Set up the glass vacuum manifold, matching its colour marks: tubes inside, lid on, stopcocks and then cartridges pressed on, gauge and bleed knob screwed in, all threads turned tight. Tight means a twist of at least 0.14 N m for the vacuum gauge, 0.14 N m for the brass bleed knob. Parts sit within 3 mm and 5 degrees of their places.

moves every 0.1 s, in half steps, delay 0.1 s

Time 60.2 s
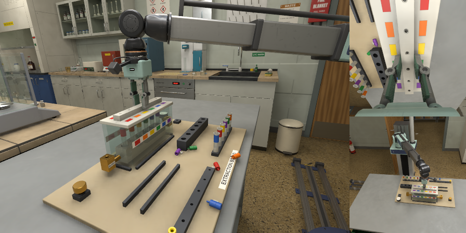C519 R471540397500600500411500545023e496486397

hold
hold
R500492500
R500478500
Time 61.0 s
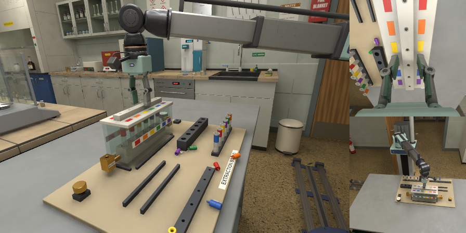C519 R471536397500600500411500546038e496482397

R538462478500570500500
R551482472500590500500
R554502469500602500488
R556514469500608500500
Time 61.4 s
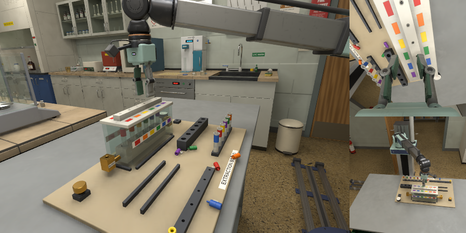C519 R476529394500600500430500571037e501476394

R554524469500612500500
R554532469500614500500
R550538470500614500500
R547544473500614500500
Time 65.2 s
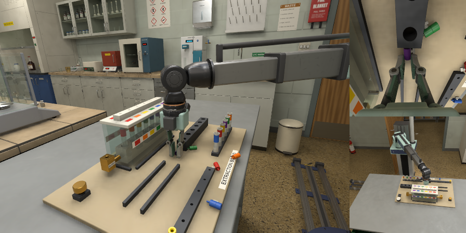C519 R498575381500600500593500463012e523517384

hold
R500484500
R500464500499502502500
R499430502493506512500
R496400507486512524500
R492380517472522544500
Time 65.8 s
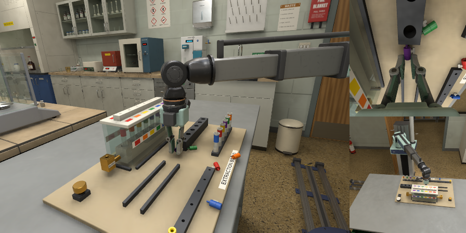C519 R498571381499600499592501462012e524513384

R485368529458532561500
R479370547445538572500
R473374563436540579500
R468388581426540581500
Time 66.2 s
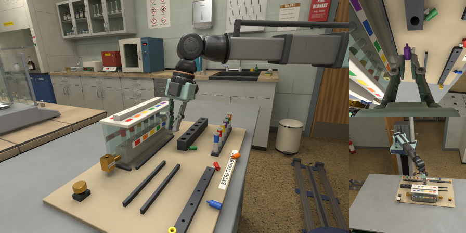C519 R496552385471594483584516448012e537500395

R463402597422536581500
R463418609421532577500
R464432613423528570500
R465446612424522565500
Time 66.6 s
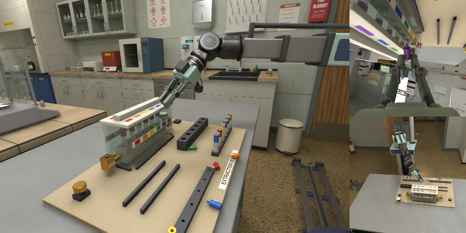C519 R491536397432562460563521425012e554502417

R467462610427518561500
R472478596435512552500
R478496574449508542500
R487506547464506530500
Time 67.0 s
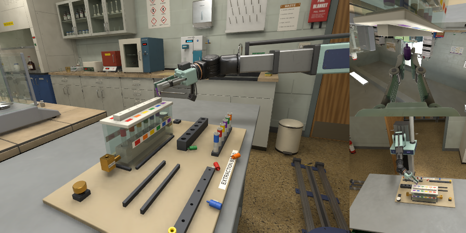C519 R486528413415518451551507414012e558516435

R493508522
hold
hold
hold
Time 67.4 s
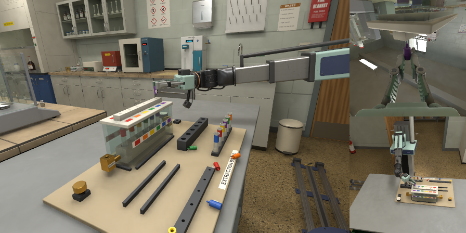C519 R484529419412500452548500412012e558526439

hold
hold
R501506502
R501512502
R501518502
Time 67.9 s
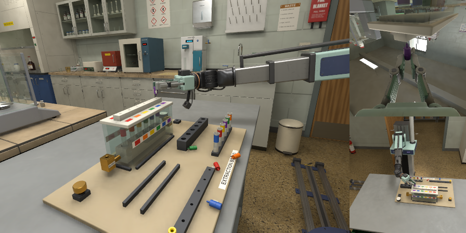C519 R484529419412499452548500412012e558526439

R501520502
R500522500
R500524500
R500526500
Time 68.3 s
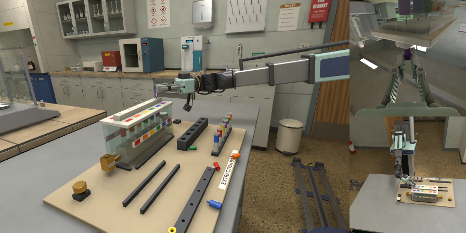C519 R484532419412499452548500412012e558529440

R500526500
R500526500
R498526501
hold
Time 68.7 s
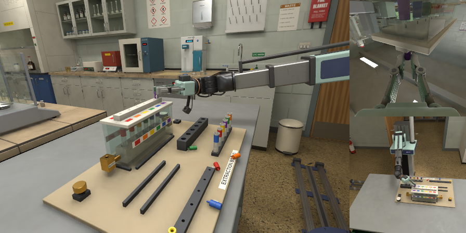C519 R484534419412497452548500412012e557531440

hold
R498518501
R500508500
R500506500
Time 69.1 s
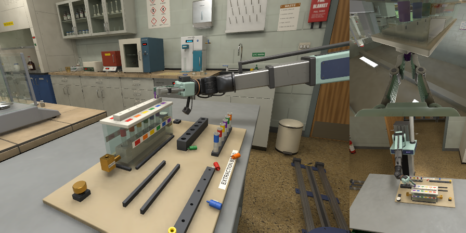C519 R484534419412497452548500412012e557532440

R500502500
hold
hold
hold
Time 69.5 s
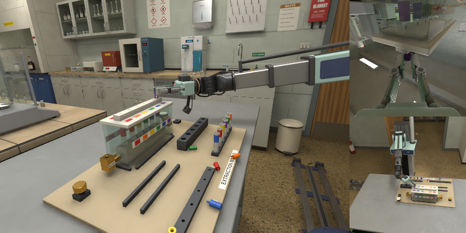C519 R484534419412498452548500412012e557531440

R501502502501500498510
R501502502501500498508
hold
hold
R505496503
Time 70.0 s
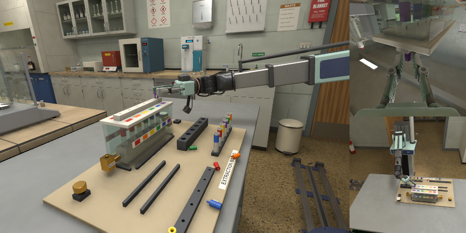C519 R484534419412499452548500412020e557531440

R515484509
R532468512502500499500
R549452514508500498500
R562452498522500496500
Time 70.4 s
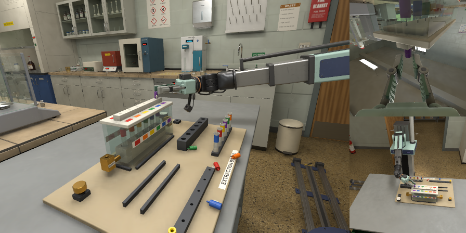C519 R486532420412500452548500412020e559529441

R565466471540498494500
R563492434561494490506
R555518396581490487500
R549538371593482486500
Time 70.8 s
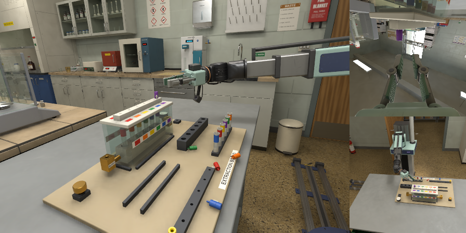C519 R495527417413511452549513414020e569518438

R544552360599476484500
R539558357601468482500
R538562355598462480500
R537560356596454479500
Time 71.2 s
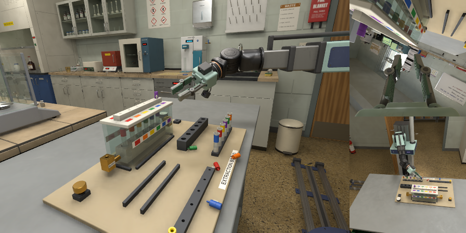C519 R503534396420542456560548437026e573510418

R538560355591448476500
R538560355588442473500
R538560355583438470500
R539560357579432469500
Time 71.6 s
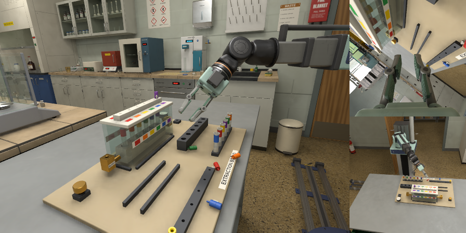C519 R509543373438570465578561484026e569504394

R539558357572428467500
R538560355566424462500
R538560355559422458500
R537562364552422455500
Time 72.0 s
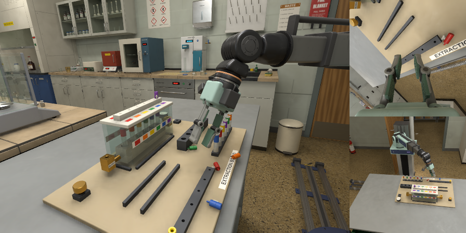C519 R515552351462590480583543536026e561502368

R533564382544424455500
R527560408533434460500
R517552440523450469500
R510538466513468478500
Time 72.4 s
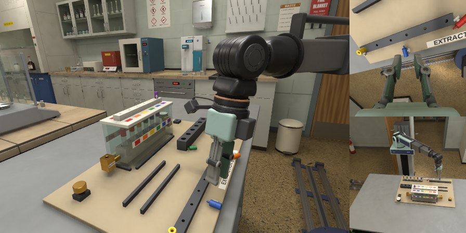C519 R520562331489599496566511575026e549506343

hold
hold
hold
hold
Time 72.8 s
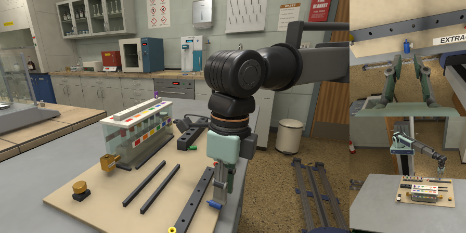C519 R521567327499600500555500584026e545510337

hold
R502508499499498498500
R501516498
R501532498499496498500
R499544498
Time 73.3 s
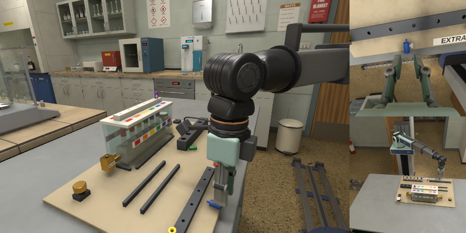C519 R522569327500600500554500584026e545511337

R500542500
R500532500
R500518500
hold
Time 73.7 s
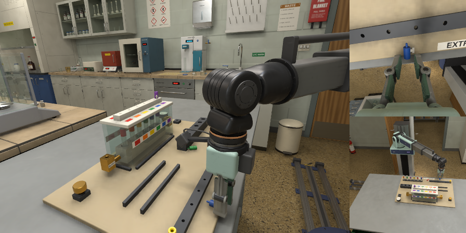C519 R522575327500600500553500585026e544516337

hold
R500502500500500500474
hold
R500500500
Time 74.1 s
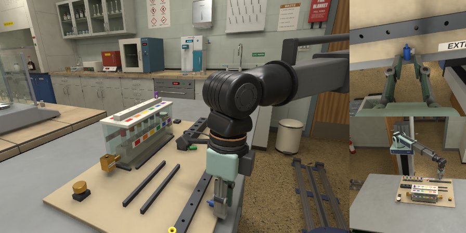C519 R522575327500600500553500585018e544517337

hold
hold
hold
R500482500
R499464504501498502500
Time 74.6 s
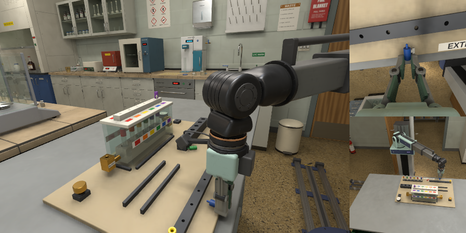C519 R522575327500600500553500585011e544517337

R492438519505486505500
R482424536511470512500
R471420555521448517500
R463424570533428522500
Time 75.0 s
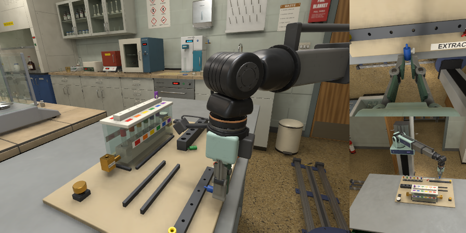C519 R520566330497600503545499589011e545510338

R457430582543412524500
R455436588552404524500
R454442593559402520500
R452446593566402516500
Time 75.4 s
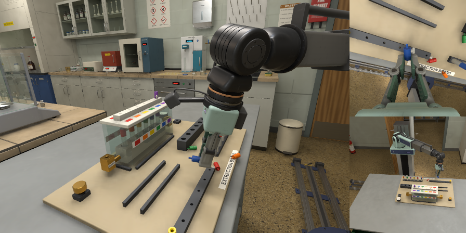C519 R513555342479596519503481598011e548502341

R450448594571404510500
R449450596576408505500
R449452598581412501500
R449454598586418498500
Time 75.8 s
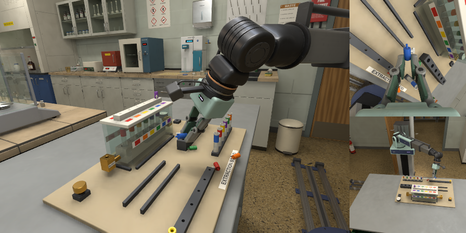C519 R506547357459583537459447574011e552501345

R449454598591422493500
R451454596596428489500
R451456596600434486500
R451456598603440483500
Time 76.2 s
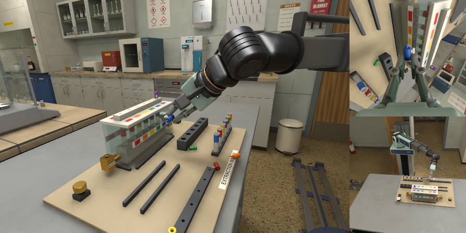C519 R498540372442563552436426519011e554504351

R451456598605448481500
R451458598608454478500
R451460598609462475500
R451462596611468473500
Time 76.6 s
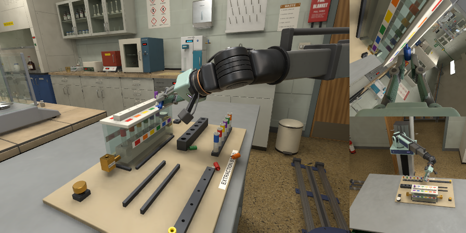C519 R490533388431537562432439460011e553511359

R451468596609476473500
R454474591601484475500
R462488574580490481500
R474500552558496485500
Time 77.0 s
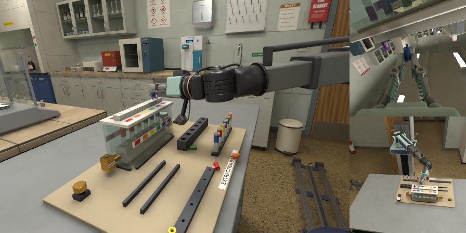C519 R482528403426510566433482428011e549520369

R485506529533498491500
R493506514517500495500
hold
hold
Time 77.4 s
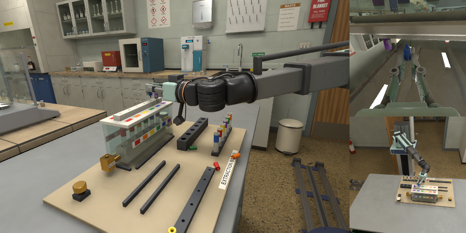C519 R479529408425500566434500425011e547526374

hold
R500500500
hold
R500504500
R498510501
R498516501
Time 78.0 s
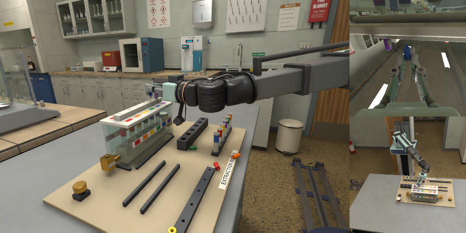C519 R479529408425500566434500425011e546526375

R498520501
R500524500
R500524500
R500526500
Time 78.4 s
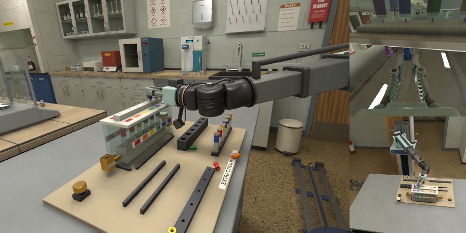C519 R479532408425500566434500425011e546528375

R500526500
R500524500
R500526500
hold
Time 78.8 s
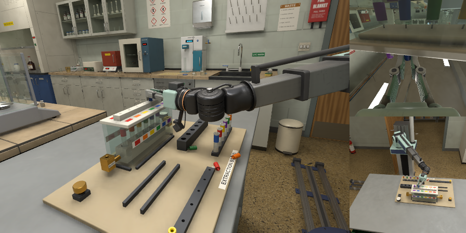C519 R479534408425497566434500425011e546531375

R500522500
R498516501
R500508500
R500506500
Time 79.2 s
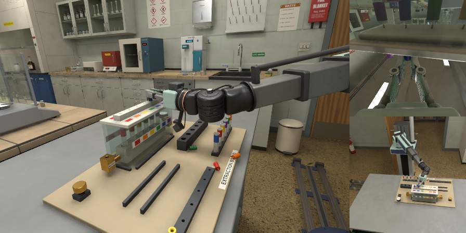C519 R479534408425497566434500425011e546532375

R500504500
R500502500
hold
hold
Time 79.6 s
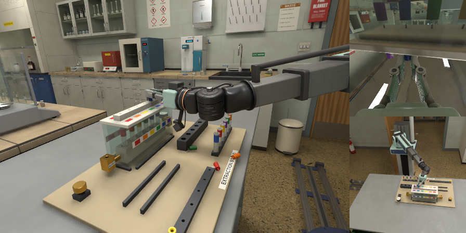C519 R479534408425499566434500425011e546531375

R500502500498500499510
R500502500498500499508
R500502500
hold
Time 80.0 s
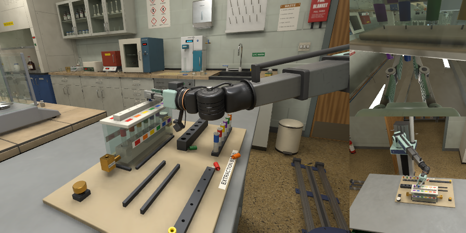C519 R479534408425500566434500425020e546531375

R502498499
R507490494
R515480486
R527470476498500501500
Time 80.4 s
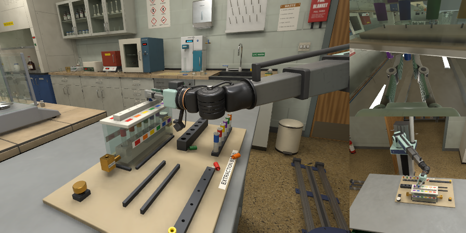C519 R480533407425500566434500425020e547530375

R536464472490500503500
R545468467474502503500
R552480468452504506500
R555498467428508509500
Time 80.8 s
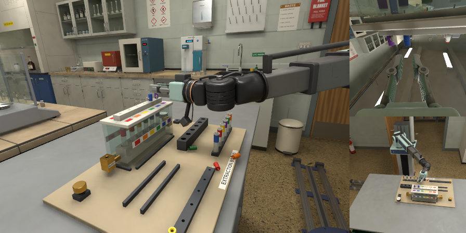C519 R485528403425504566434493425020e551525371

R558516470409514509500
R557532473397522510500
R555544475393528510500
R552552478393536510500
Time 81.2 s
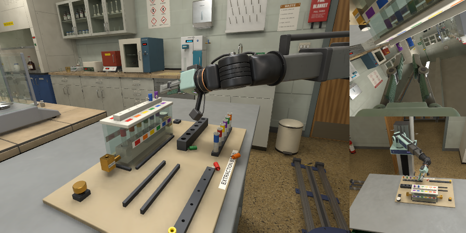C519 R494531399429532563430458443020e558513369

R551556480394544507500
R549558483397552502500
R547560483401560499500
R546562486404566496500
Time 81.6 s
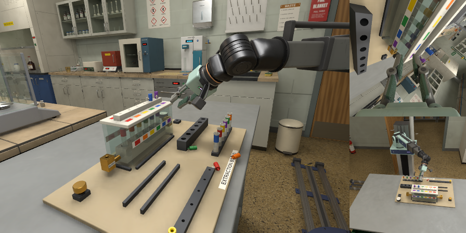C519 R502539396441562552424435492020e560505371

R543564484409572493500
R542564485414576487500
R540564485419580482500
R538564488425586476500
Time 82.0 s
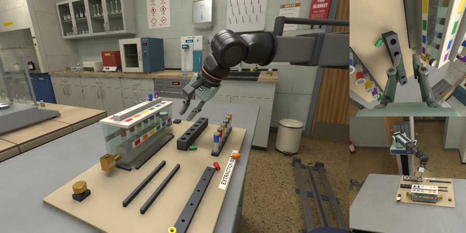C519 R509549394461586534431449550020e557502378

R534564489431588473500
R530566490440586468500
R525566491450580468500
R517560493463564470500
